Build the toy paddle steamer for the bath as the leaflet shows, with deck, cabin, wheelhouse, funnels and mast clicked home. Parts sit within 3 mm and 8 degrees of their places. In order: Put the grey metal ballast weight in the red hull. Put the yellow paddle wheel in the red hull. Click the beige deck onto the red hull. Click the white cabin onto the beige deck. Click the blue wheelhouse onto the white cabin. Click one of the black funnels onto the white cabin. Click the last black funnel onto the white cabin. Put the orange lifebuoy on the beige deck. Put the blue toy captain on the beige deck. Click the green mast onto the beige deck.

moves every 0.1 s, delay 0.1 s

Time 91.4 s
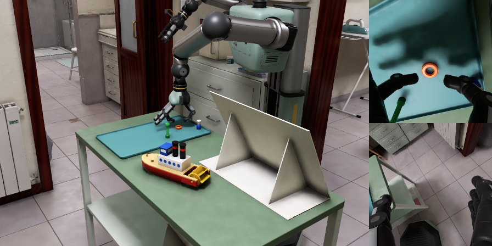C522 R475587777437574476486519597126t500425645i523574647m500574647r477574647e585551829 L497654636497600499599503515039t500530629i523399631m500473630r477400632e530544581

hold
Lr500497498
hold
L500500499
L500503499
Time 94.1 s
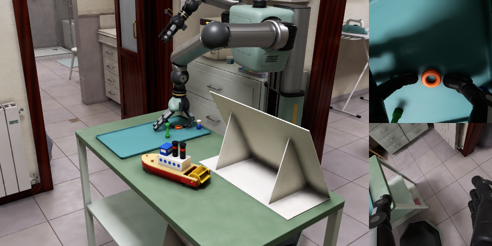C522 R475587777437574476486519597126t500425645i523574647m500574647r477574647e585551829 L497661635497600499599503515031t500525629i523400631m500477630r477398629e529551580

Lt500500499i500498498m500501499r500501501
Lt500501499i500501500m500503498r500505504
L501501499t500500498i500505504m500504497r500506505
Lt500497498i500506505m500506498r500506505
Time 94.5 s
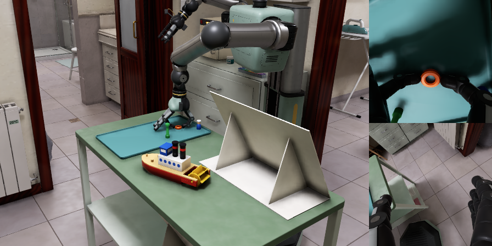C522 R475587777437574476486519597126t500425645i523574647m500574647r477574647e585551829 L497661635497600499599503515028t500524629i523403634m500479630r477401632e529552580

Li500505504r500506505
Lt500496499i500505504r500506505
L502501500r500507505
Li500506504m500505498
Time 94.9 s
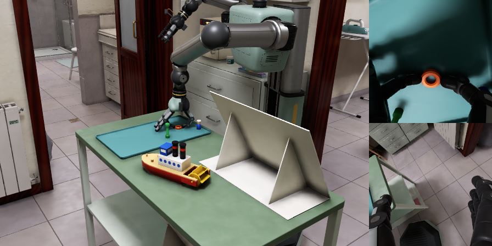C522 R475587777437574476486519597126t500425645i523574647m500574647r477574647e585551829 L496661635496600499599504516026t500523628i523406636m500480630r477406636e529552580

Lm500506498r500506504
Lr500507504
Li500506504r500507504
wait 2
L502490499i500507504r500507504
L502481499
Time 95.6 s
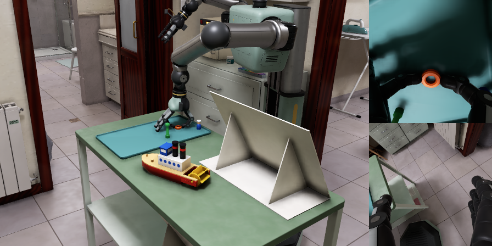C522 R475587777437574476486519597126t500425645i523574647m500574647r477574647e585551829 L496660635496600499599504515026t500523629i523407637m500480630r477409638e530551580

L500473495t500496499i500506504r500507504
L499469488i500506503r500507504
L497468476
L496470465501499499500i500502501r500506503e523480480
